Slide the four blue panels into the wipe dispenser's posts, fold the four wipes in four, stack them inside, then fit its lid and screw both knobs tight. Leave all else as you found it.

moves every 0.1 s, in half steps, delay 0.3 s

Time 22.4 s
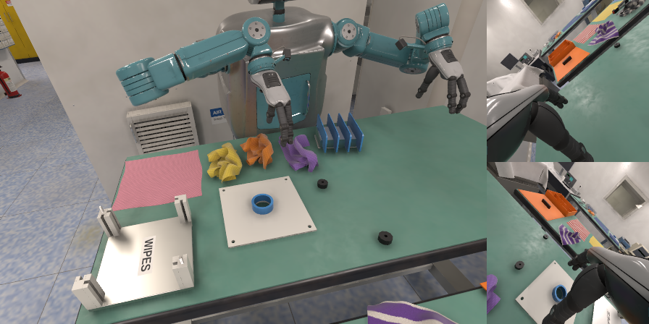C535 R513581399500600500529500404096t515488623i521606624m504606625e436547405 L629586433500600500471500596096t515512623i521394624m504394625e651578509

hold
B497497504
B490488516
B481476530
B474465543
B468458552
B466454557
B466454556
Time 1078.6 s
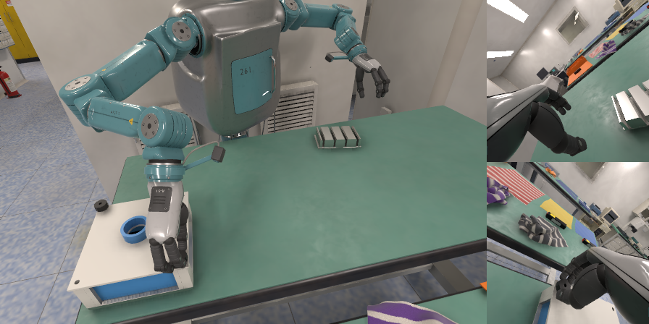C535 R462600324501600499486499401018t513529624i524560625m506564625e407552395 L599593472514594469463534586061t515491625i521415625m504415625e597548579

R499500502500508500500
Rt513533486i497484494
Rt508530487
R496498502500504500500t500526489m500481491
Rt491513494m500485494
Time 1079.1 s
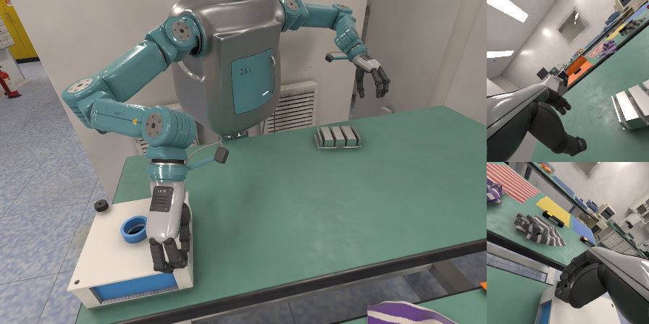C535 R462600324501600499481499402015t521532623i523559624m506564625e408553395 L599593472514594469463534586061t515491625i521415625m504415625e597548580

R496496507502502501500t491510496
R496496507502502501500t491511495i499488495m498487495
R496498507500504500500i499488496
R496498507500506500500t491510496
R496498507502506501500t491508497i499489496m499488495
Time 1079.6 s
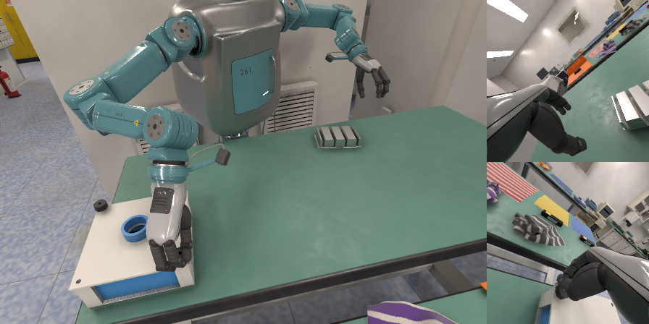C535 R462600324501600499479500402000t528550617i522555623m507558623e409554394 L600593472514594469463534586061t515491625i521415625m504415625e597548579

R496498507502506501500t490506498i499490497m500489496
R496498507502506501500t490504499i499491497m500490496
R496498507502506501500t489503500i499492498m500491497
R496500507t489500501i500493498m499492497
R496500507500504500500t489498501i500494498m500493497
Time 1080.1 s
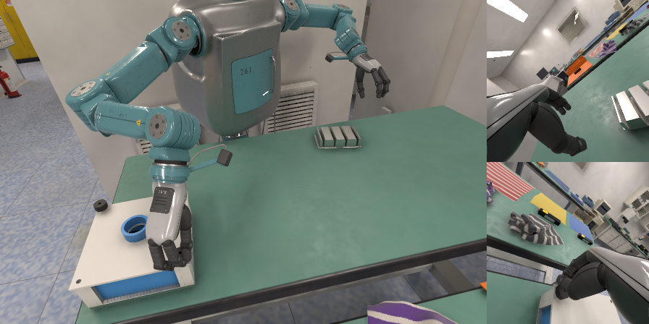C535 R462600324501600499474500404000t528549618i522555625m506557625e410555394 L600593472514594469463534586061t515491625i521415625m504415625e597548579

R496500507500506500500t488496502i500495498m500495497
R496500507502506501500t488494503i499497499m500496498
R496502507502506501500t488493503
R497502508502506501500t488493503m500496499
Ri500497499
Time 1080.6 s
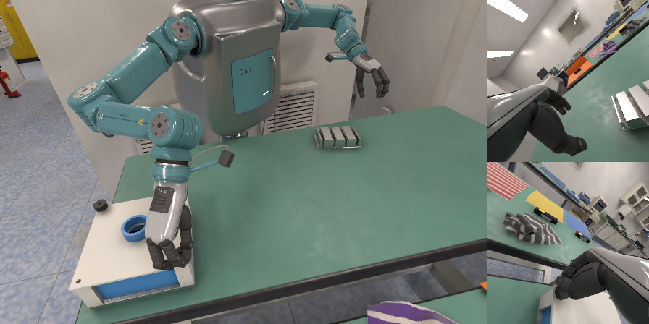C535 R462600324502600499469500405000t528548620i524555625m506558625e411556394 L599593472514594469463534586061t515491625i521415625m504415625e597548579

R496502507502504501500
R496502507502506501500t488492503
R496502507502506501500
R496502507502504501500t488491503i500498499m500496498
R497502508501504503500
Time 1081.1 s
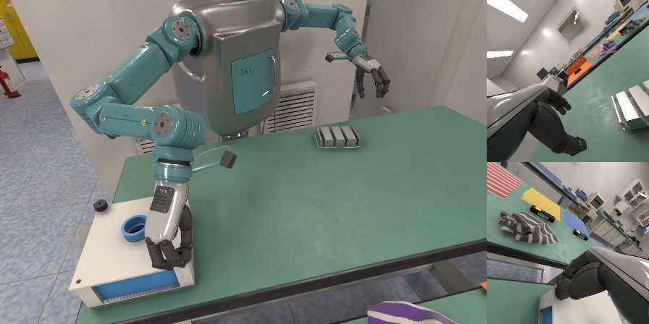C535 R462599324502600499464500407000t528547620i523556625m507558626e412556393 L599593472514594469463534586061t515491625i521415625m504415625e597548579

R497502508501504503500
R497504508502504501500t488493503i500497499
R497504508502506501500t488495503m499495498
R497504508502506501500t488495502i499496499
hold
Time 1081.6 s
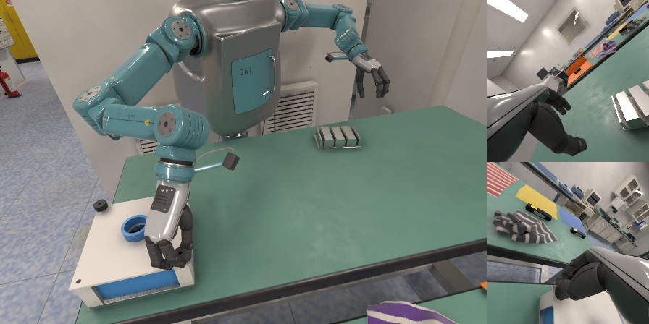C535 R462599324501600499460499408000t528546620i524555625m507558626e414557393 L599593472514594469463534586061t515491625i521415625m504415625e597548579

R496504507t489494502i499497499
Rt489493503m500495498
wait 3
R497504505
Rt488493503i500498499m499496498
R498504503
R499504502t489492503
R500504500
R500504500
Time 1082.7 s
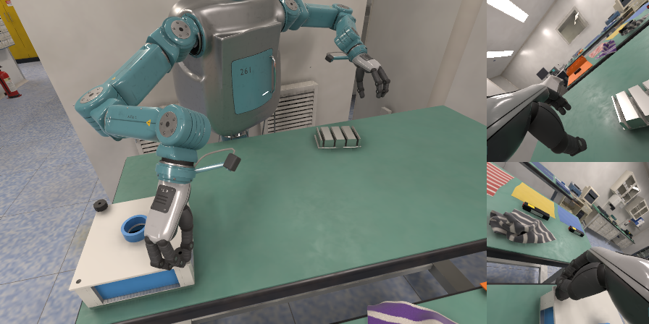C535 R462599323501600499457499410000t527546621i523555625m507559626e415558393 L599593472514594469463534586061t515491625i521415625m504415625e597548579

R500504500t490494502
R501504498
R501502498
R501502498t493496501
R500500500
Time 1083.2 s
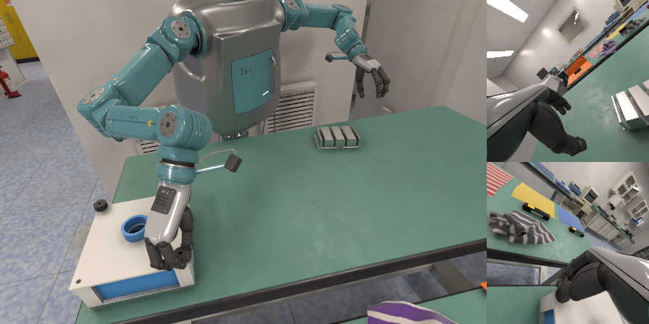C535 R463599322501600499457500410000t524543622i524555625m506557625e416558392 L599593472514594469463534586061t515491625i521415625m504415625e597548579

R500496500i499500500
R500490500
R498486499
R498484499t495497502i501502501m500502501
R501486498
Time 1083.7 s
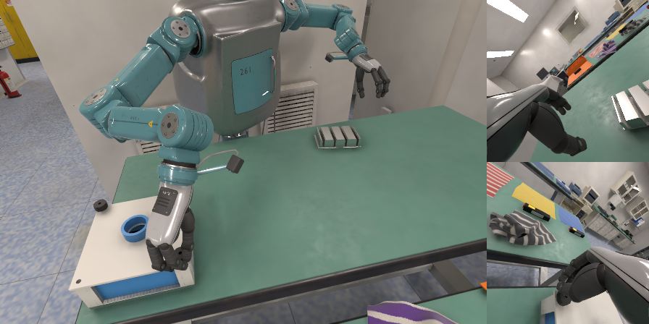C535 R464599322501600499457500410000t520541623i523554625m506555624e418559392 L599593472514594469463534586061t515491625i521415625m504415625e597548579

Rt499498501
hold
R500500500
R500496500500498500500t500495500i500506500m500506500
R500490500500494500500t500489500i500512500m500511500
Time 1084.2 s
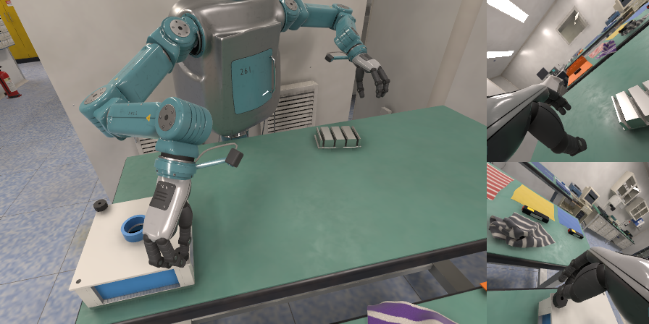C535 R464595321501600499457500410005t515536625i524556626m506557625e418558391 L599593472514594469463534586061t515491625i521415625m504415625e597548579

R499484502500490500500t500484500i500516500m500516500
R496478502502484501500t500485500i500515500m500514500
R488476507502478501500
R482476512500472500500
R473482520500468500500
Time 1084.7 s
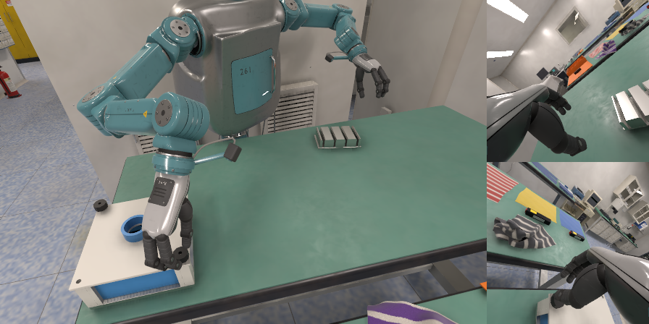C535 R464593321501600500462500408030t515525625i524569626m506570625e417557391 L599593472514594469463534586061t515491625i521415625m504415625e597548579

R468488524500466500500
R464492527500466500500
R463494528500466500500
R463494531500466500500
R463494531501466498500
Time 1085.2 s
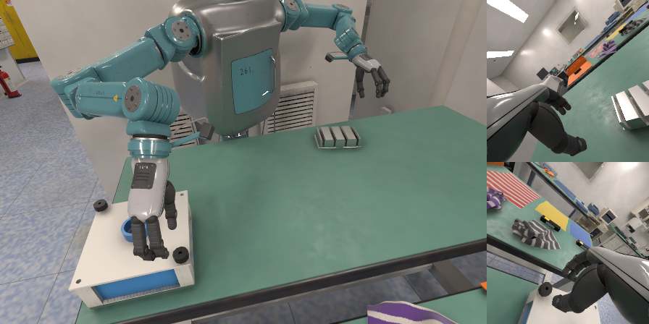C535 R457588326500600500488500401043t515518625i524576626m506576625e405547396 L599593472514594469463534586061t515491625i521415625m504415625e597548580

R462494530503466499500
R460494529503466499500
R461494527501464498500
R461494527501464498500
R462496530500466500500
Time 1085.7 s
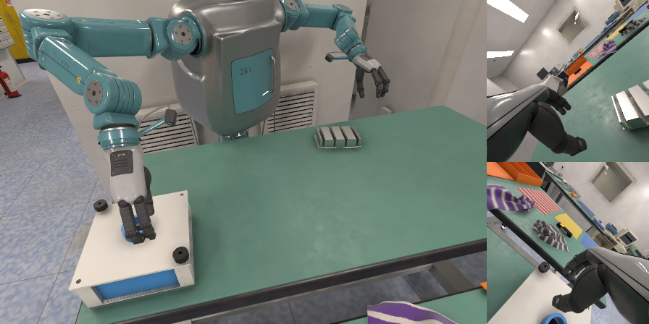C535 R447587334499600500520500402043t515518625i524576626m506576625e393520406 L599593472514594469463534586061t515491625i521415625m504415625e597548580

R460498529500466500500
R458500528500466500500
R457504529500466500500
R456508531500464500500
R456510531502464501500
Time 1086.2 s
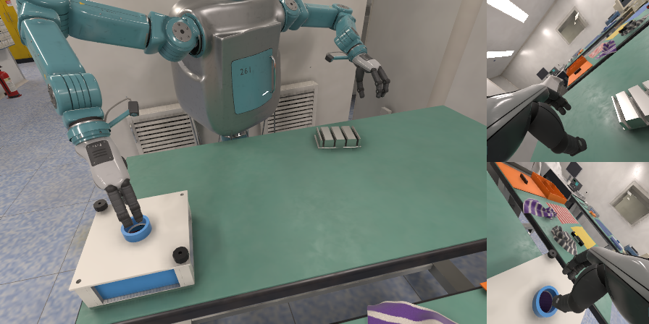C535 R437586342500600500550500413043t515518625i524576626m506576625e389509417 L599593472514594469463534586061t515491625i521415625m504415625e597548580

R456512531502464501500
R456512531502464501500
R456512531500464500500
R456512531500464500500
R453512532499464502500
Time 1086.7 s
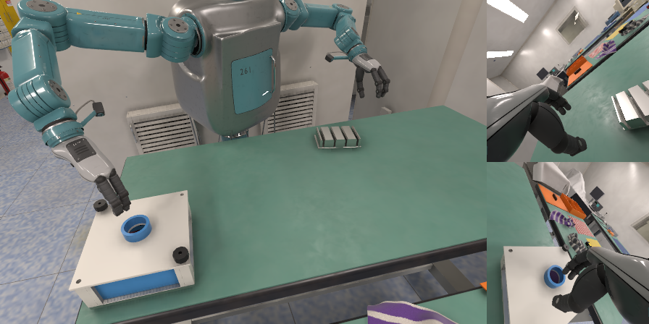C535 R425588350500600500575500433043t515518625i524576626m506576625e381516426 L599593472514594469463534586061t515491625i521415625m504415625e597548580

R454512530501466503500
R458514528502468501500
R466516523500468500500
R475518517500474500500
R485520512500478500500
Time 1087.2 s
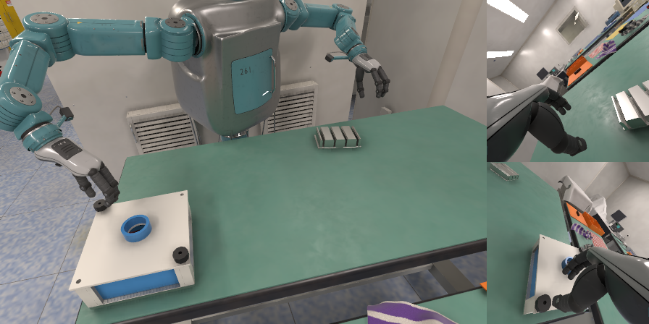C535 R414591358500600500592500460043t515518625i524576626m506576625e377523431 L599593472514594469463534586061t515491625i521415625m504415625e597548580

R491520506502484501500
R496520502502490501500
R500518500500494500500
R500514500
R500510500
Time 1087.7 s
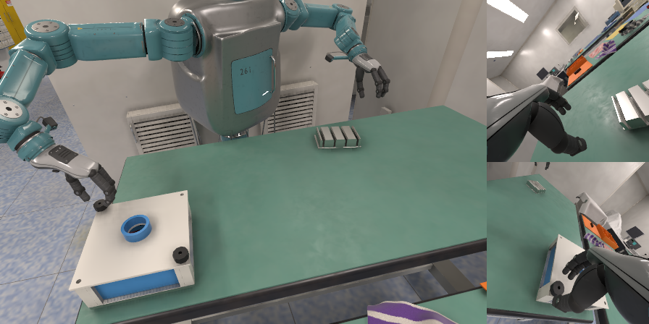C535 R409596362500600500598500480043t515518625i524576626m506576625e377527430 L599593472514594469463534586061t515491625i521415625m504415625e597548580

R500508500
R500508500
hold
R500502500
hold
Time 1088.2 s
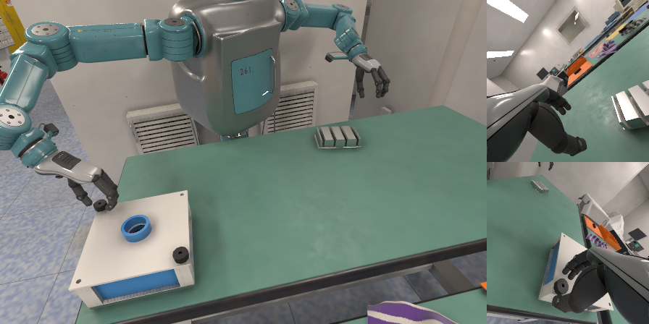C535 R409599362500600500598500482043t515518625i524576626m506576625e377529429 L599593472514594469463534586061t515491625i521415625m504415625e597548579

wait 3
Rt500506500i500495500m500496500
Rt500512500i500490500m500491500
Rt500514500i500487500m500488500
Rt500512500i500487500m500488500
Rt501502499i500496499m500494500
Rt502511496i499496498m500498498
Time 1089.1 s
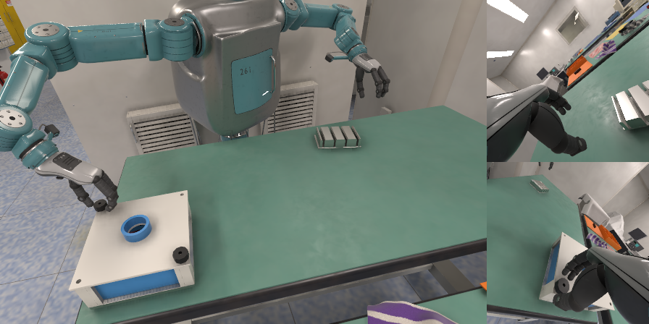C535 R409600362500600500598500482034t515522625i524572626m506572625e377529429 L599593472514594469463534586061t515491625i521415625m504415625e597548579

R501502498t503525491i498491496m500493495
Rt504534486i498486495m500489494
Ri498486495
Rt504533486i497484494m499487494
hold
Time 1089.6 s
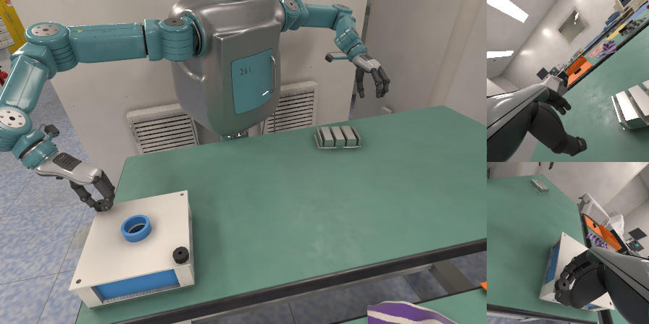C535 R408600362500600500598500482020t515528624i524564625m506564625e377529429 L599593472514594469463534586061t515491625i521415625m504415625e597548579

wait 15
R504498498500504500500
R504498498500508500500
R504498498500510500500
R504498498500510500500
R504498498500510500500
R504498498498510499500
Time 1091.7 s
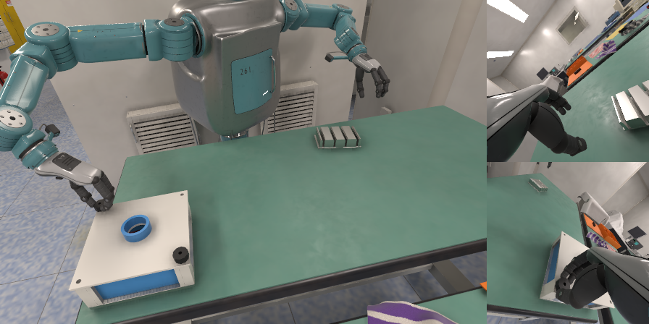C535 R408600362500600500598500479019t514529624i523563625m505564624e377528429 L599593472514594469463534586061t515491625i521415625m504415625e597548579

R502498497498510499500
R502498497498510499500
R502498497500510500500
R502498497500510500500
R502498497500510500500
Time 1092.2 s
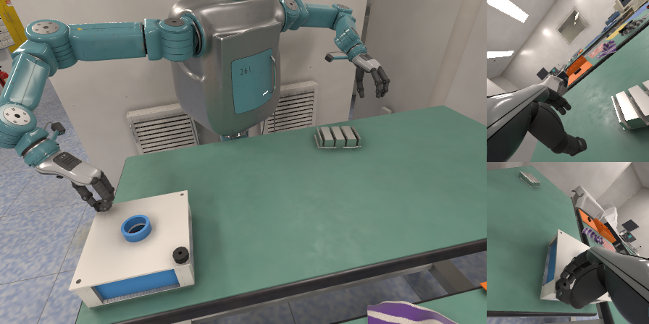C535 R408600362500600500596500471019t514529624i523563625m505564624e376528431 L599593472514594469463534586061t515491625i521415625m504415625e597548579

R502498497498510499500
R502498497498510499500
R502498497500510500500
R502498497500510500500
R502498497498512499500
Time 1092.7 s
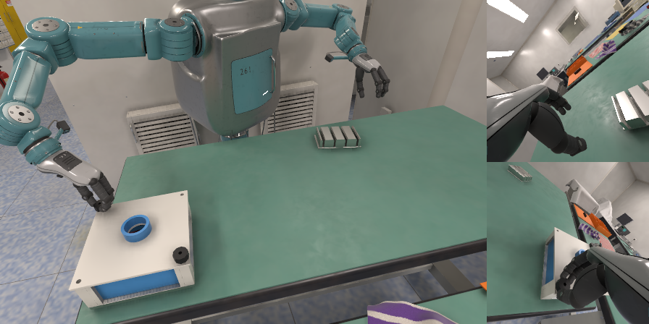C535 R408600362500600500593500463018t512530624i524563625m505564624e376526433 L599593472514594469463534586061t515491625i521415625m504415625e597548579

R502498497498512499500
R502498497500510500500
R502498494500510500500
R502498494500510500500t510532487
R500498496497512501500
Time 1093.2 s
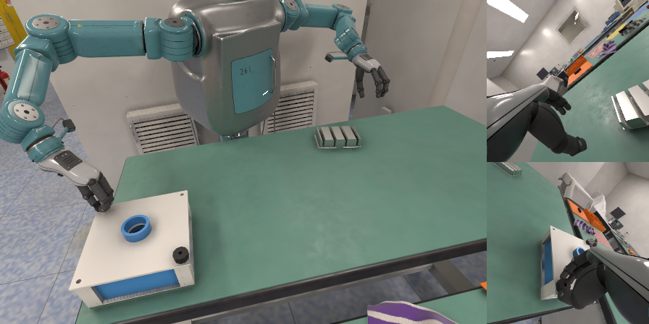C535 R408600362500600500589500455018t511530624i524562625m505564624e375525435 L599593472514594469463534586061t515491625i521415625m504415625e597548579

R500498496497512501500
R500498496500512500500t511532487
R502498494500510500500
R500498496498510499500t512532486m500486494
R500498496498512499500
